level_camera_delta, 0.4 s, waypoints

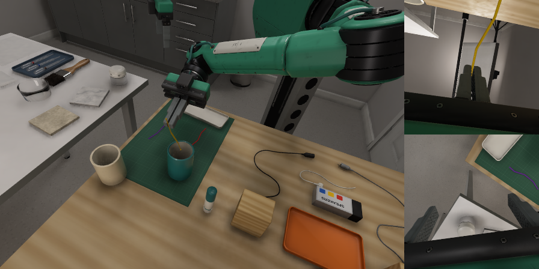R -107 312 787, 0 100 0, 32 0 -95, 110. L -40 348 388, -34 35 -88, 93 0 -36, 3. Camera 1365, 7 70 71, 100 -10 0

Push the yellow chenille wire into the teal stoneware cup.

R500500500500500500500 L508572508500500500497
